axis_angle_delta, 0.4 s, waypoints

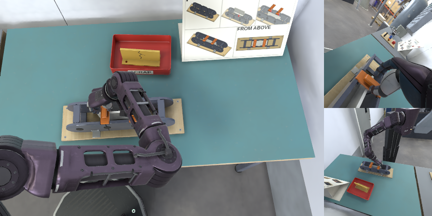R 194 -386 130, 1 0 -100, 63 78 0, 27, tips 12 19 105, 20 58 105, 5 59 105, -8 35 51, -18 33 47. Base. Camera -172 -326 1006, 25 -23 -94, -68 -73 -1

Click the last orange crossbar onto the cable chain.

position: -2.3 1.8 5.4; gripper: 5.5; thumb: 0.0 -1.4 0.0; index: 0.0 1.5 0.0; middle: 0.0 1.5 0.0; ring: 0.0 -0.1 0.5; little: 0.0 0.0 0.2
base: 0.0 0.0 0.0
